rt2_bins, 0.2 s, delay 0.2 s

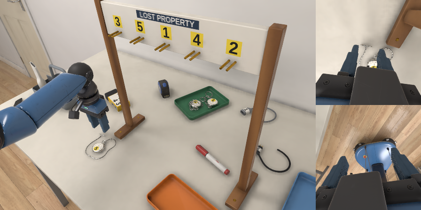R 513 24 132, 0 0 -100, 0 -100 0, 94. L 336 695 50, 2 2 -100, 82 -58 1, 42. Base. Camera 574 50 638, -2 78 -63, 99 -5 -10

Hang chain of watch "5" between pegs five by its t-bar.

0 128 128 128 128 128 128 0 128 128 128 128 128 128 141 128 128 128
